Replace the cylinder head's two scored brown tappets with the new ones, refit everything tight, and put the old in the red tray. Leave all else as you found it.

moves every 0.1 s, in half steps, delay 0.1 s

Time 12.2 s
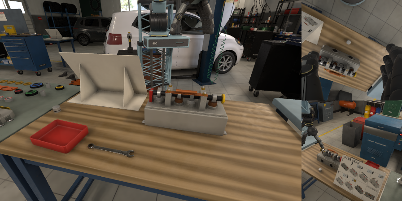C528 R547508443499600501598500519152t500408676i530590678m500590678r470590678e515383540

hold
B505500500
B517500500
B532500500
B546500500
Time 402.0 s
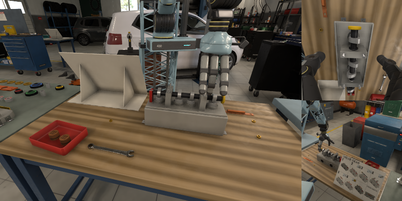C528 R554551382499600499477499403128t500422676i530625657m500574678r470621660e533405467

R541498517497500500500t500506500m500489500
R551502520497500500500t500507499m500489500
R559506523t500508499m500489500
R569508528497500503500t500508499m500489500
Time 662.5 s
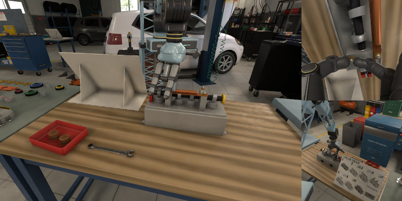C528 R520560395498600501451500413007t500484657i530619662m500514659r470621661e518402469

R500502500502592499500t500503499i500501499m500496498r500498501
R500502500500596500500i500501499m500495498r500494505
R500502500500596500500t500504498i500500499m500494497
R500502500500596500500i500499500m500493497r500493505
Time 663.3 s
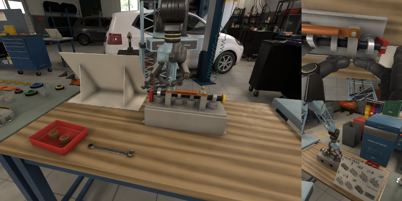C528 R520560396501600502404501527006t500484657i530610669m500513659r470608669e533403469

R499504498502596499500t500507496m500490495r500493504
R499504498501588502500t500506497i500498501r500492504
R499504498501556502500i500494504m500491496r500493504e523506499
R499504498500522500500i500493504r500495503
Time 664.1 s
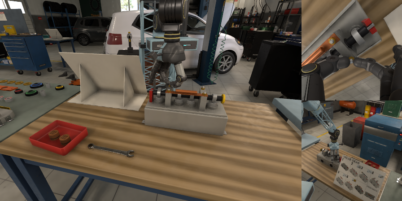C528 R520560396502600501442501582006t500484657i530603673m500513659r470596676e542404469

Rt500499500i500502499m500500501r500501499
R499502498500492500500m500501500
R499502498500480500500t500498500m500501500r500501500
R500500500500452500500t500498500m500502500
R500500500500424500500t500498500m500502500
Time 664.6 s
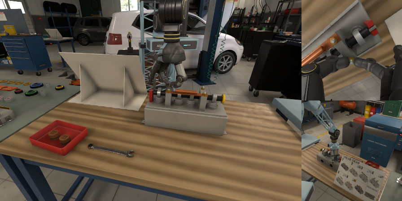C528 R520560395502600501438501578008t500483657i530604672m500514659r470596675e541404469

R500500500498408501500
R500500500498404501500i500506496r500508496
R501498502500404500500i500513491r500516491
R500498500500406500500i500514490m500501501r500516490
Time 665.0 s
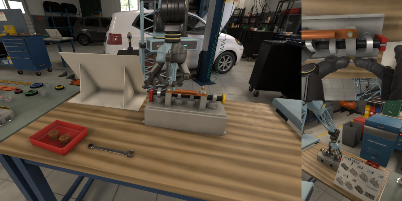C528 R520560395501600502402500521011t500481657i530607670m500516659r470601674e534403469

R499500498500406500500i500513490r500516489
R500500500500406500500t500499501i500509493r500513490
R501500502500406500500r500510492
R500498500500406500500r500506495
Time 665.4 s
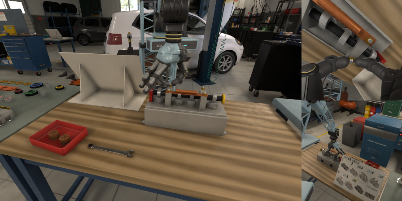C528 R520560395499600502407500462012t500481657i530622659m500517660r470618662e527402469

R500500500500406500500i500501499e454498502
R500500500500412500500
R498502501500444500500
hold
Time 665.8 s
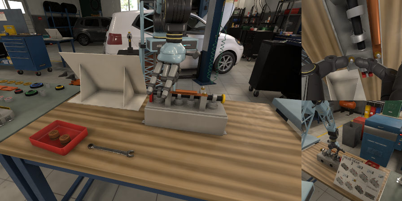C528 R519560395498600502456501410013t500481658i530623658m500517660r470624657e518402469

Ri500502498
hold
hold
hold
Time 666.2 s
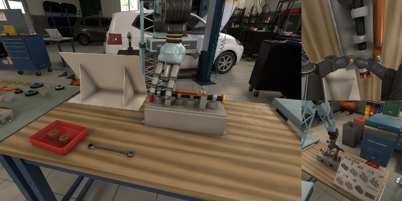C528 R520561395498600502459501409013t500481658i530623659m500517660r470624657e517402469

Rt500504500i500502498m500496500
Rt500502499m500497499
Rt500506497i500499501m500491495r500495504
R500500500499502498500t500502500i500502498m500499500r500501500
R500500500500506500500t500501499m500497499r500500501
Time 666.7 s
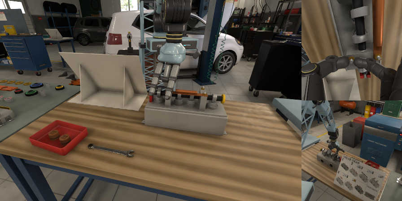C528 R519560395498600502458501409007t500483657i530622660m500514659r470623658e517402469

R500500500500516500500t500501499i500500499m500497499r500498502
R500502500500544500500t500502499i500499501m500496499r500495505
R501502502500576500500r500496503
R501502502500592500500i500501499
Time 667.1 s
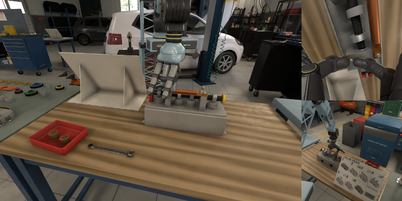C528 R519560395499600502445501416007t500483657i530619662m500513659r470620661e519402469

R500502500500596500500r500499500
R500502500500596500500i500499501r500495503
R500502500502596499500i500497502r500495504
R500502500502594499500r500496503
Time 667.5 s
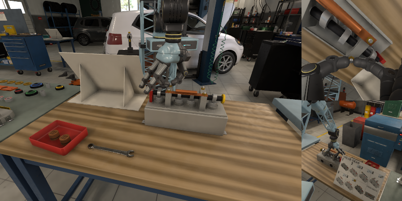C528 R519560396500600502405500468006t500483657i530619662m500513659r470617663e527402469

R500502500500594500500r500497502e534506497
R502502499501594502500i500496503
R500502497500596500500i500495503r500499501
R499502498500596500500t500503499r500499501
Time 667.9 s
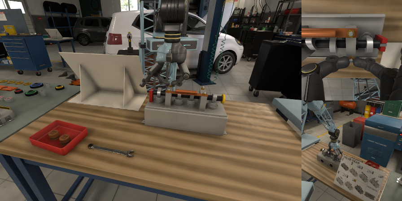C528 R520560396501600502406500535006t500483657i530615664m500513659r470612666e535403469

R500502500500588500500i500497502m500495498r500498501
R500502500500556500500t500504498i500497502m500494497r500496503
R500502500500522500500i500495503m500493497r500495503
Rt500504498i500493504r500493504
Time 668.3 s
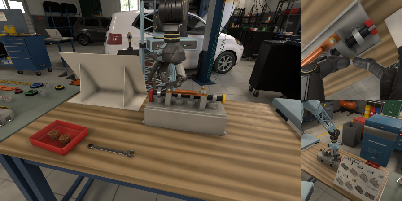C528 R520560396502600501441501581006t500484657i530610668m500513660r470610668e542404469

Rt500505497i500492504m500492496r500493504
Ri500493504m500491496r500492504
Ri500493504r500493504
Rt500503499i500498501m500495498r500498501
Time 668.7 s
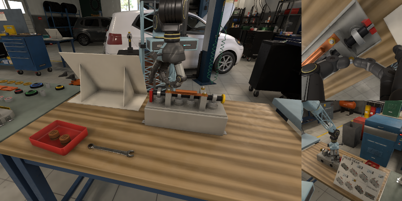C528 R520560396502600500442501582006t500484657i530602672m500513660r470602673e542404469

Rt500501500i500503498m500499500r500504498
R500500500500496500500t500499500i500505497m500501500
R500500500500490500500
R500500500500470500500t500498500m500502500
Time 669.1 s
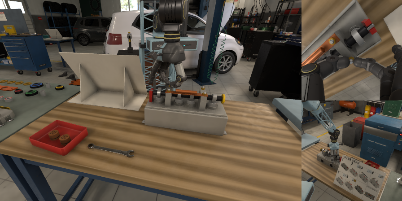C528 R520560395502600500442501581007t500484658i530602672m500513660r470602673e542404469

R500500500500440500500t500498500
R499500498500416500500m500502500
R500500500500406500500i500510494r500511493
R500500500500404500500i500513492r500515490
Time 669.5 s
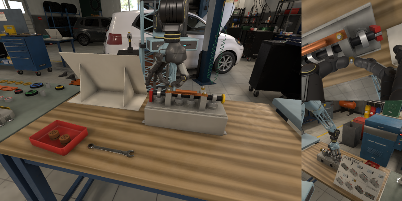C528 R520560395501600501416500554010t500482658i530603672m500515660r470603672e538404469

R500498500498406501500i500513492m500501500r500515490e456494501
R500498500498406501500i500510492r500511492
R500500500500406500500i500508493r500507494
R501500502500406500500i500506495
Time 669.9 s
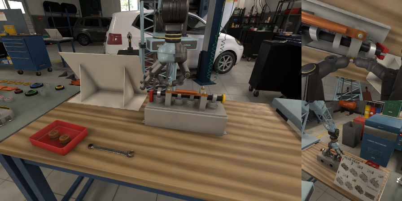C528 R519560395500600502401500489012t500481657i530618662m500517660r470620661e529402469

R500500500500406500500r500503498
R500498500500406500500i500502499
R500500500500406500500
R500502500500424500500
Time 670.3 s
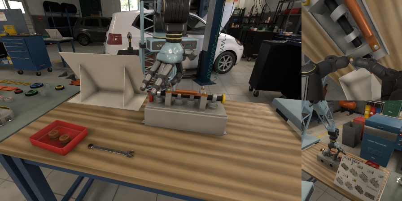C528 R519560395498600502430500429012t500481657i530625657m500517660r470625657e522402469

R500502500500460500500
hold
hold
hold
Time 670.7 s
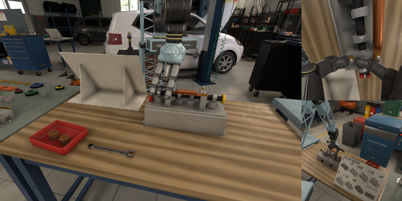C528 R520561395498600501459500409012t500481657i530625657m500517660r470625657e518402469

Rt500503500m500497500
Rt500505500m500495500
hold
R500498500500502500500t500499500m500499500
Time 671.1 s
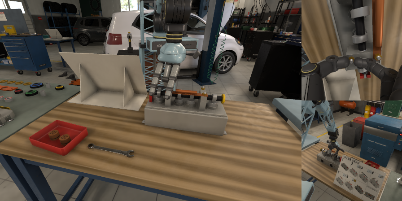C528 R520561395498600501458500409007t500484658i530625657m500514660r470625657e518402469

R500500500500506500500t500502498i500499501m500495497r500498502
R500500500500514500500i500497502r500495504
R501500502500532500500t500503499i500497503r500495504
R501500502500552500500i500497502r500496503
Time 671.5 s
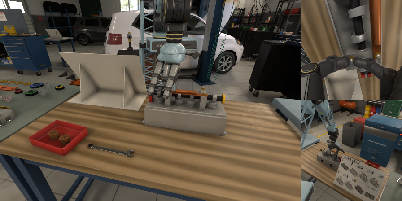C528 R519560395498600501452500412007t500483657i530622659m500513659r470621660e518402469

R500500500500562500500i500495504m500495498r500496503
R500502500500566500500t500504498i500495504m500494497r500495504
R500502500500566500500i500494505m500493497r500495504e518502500
R500502500500564500500t500505497i500494504m500492496r500495503
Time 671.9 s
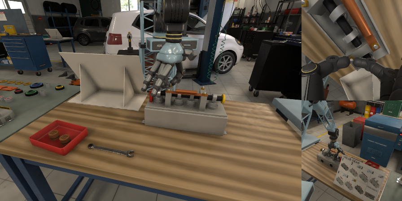C528 R520560395499600502419500442006t500484658i530617663m500514660r470616664e524402469

R500502500502564499500
R500502500502564499500t500506497i500497502m500491496r500497502
R500502500500564500500i500497502m500490495r500498502
R500502500500564500500t500507496i500497502m500489494r500497502
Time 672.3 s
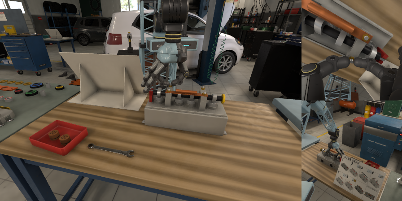C528 R520560395500600502401501484007t500484658i530612667m500514660r470612667e527403469

R500502500500564500500
R500502500500564500500t500508495i500497502m500487493r500497502
R498502501500564500500i500497502m500486493r500497502
R498502501500560500500t500509495i500496502r500497502
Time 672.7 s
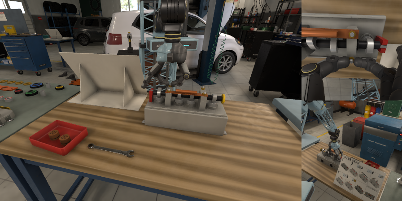C528 R520560395501600502404501529007t500484658i530608669m500514660r470608669e533403469

R500502500501540502500i500497502m500485492r500497502
Rt500510494i500497502r500497502
Rt500511494i500497502m500484491r500497502
hold
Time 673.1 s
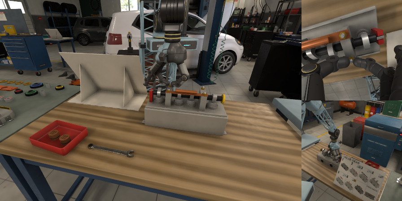C528 R520560395501600502414500551006t500484658i530604672m500513660r470604672e537404469

R500502500500502500500t500512493i500497501m500483490r500497501
R500504500500526500500
R500504500500550500500i500497501m500481489r500497502
R500504500500564500500t500512493i500497502r500497502
R500504500502564499500t500513492i500497502m500480488r500496502
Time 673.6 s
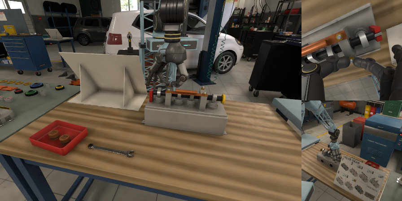C528 R520560395501600501424500565006t500484658i530600673m500513660r470601673e540404469

R500504500502542499500
Ri500497501m500479488r500497501
hold
R500504500
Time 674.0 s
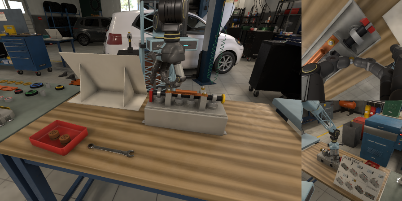C528 R520560395502600501447500585006t500484658i530597675m500513660r470597675e543405469

Rt500510494i500499500m500484491r500499500
R500502500t500504498i500501500m500494497r500501500
Rt500499500i500501500m500500501r500501500
R500502500500494500500m500501500
R500502500498482501500t500498500
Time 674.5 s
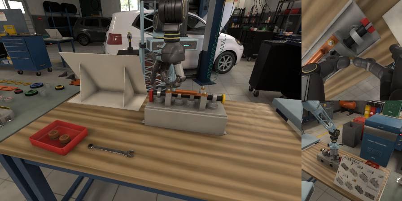C528 R520560395502600501447500585006t500484658i530597676m500514660r470597676e543405469

R500502500498456501500m500502500
R500500500500432500500t500497500m500503500
R500498500500418500500m500503500
R500498500500414500500i500505497r500505497
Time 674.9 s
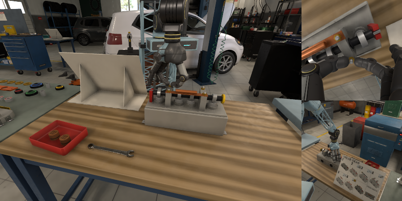C528 R520560395501600502421500561011t500482658i530596676m500516660r470596676e540404469

R501500502500414500500i500516491r500516491
R500500500500414500500i500519489r500517490e456494501
R499500498500416500500i500519488r500516489
R500498500499416498500i500513490r500513490
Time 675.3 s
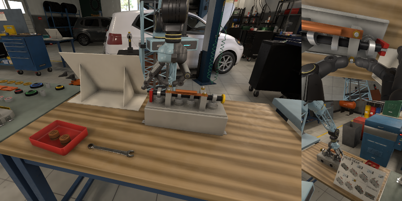C528 R520560396500600502401500511014t500481658i530610668m500517660r470609669e533403469

R501500502500416500500i500508493r500510492
R500500500500416500500r500507495
R500500500500416500500i500503498
R500498500500416500500
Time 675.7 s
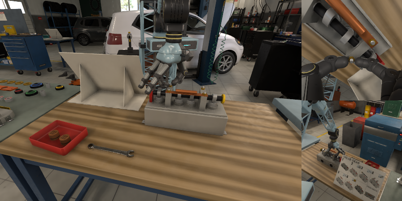C528 R520560395499600502416500446014t500480658i530623658m500517660r470624658e525402469

R501500502500416500500
R500500500500422500500
R498502501499450498500
R498500501499480498500r500500499
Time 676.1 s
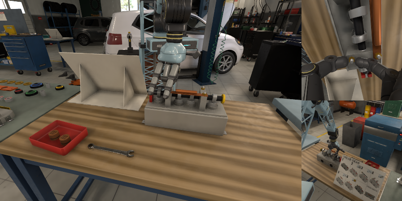C528 R520560395498600501459500409014t500480658i530625657m500517660r470624657e519402469

R500500500
Rr500501499
hold
hold
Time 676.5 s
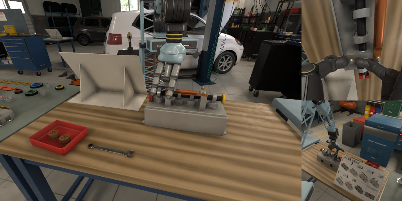C528 R520560395498600501462500407014t500480658i530625657m500517660r470624657e517402469

Rt500504500m500496500
R500500500500502500500t500505500m500495500
Rm500495500
R500500500500502500500t500504500m500495500
R500500500500506500500t500501498i500499501m500495497r500499501
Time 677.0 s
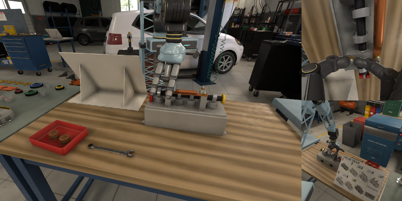C528 R520560395499600501461500408007t500484658i530625657m500514661r470625657e517402469

R500500500500514500500t500501498i500496503r500496504
R500502500500534500500t500503498i500496504m500494497r500494505
R501502502500552500500i500495504r500495504
R501502502501564502500t500505498i500494504m500493497
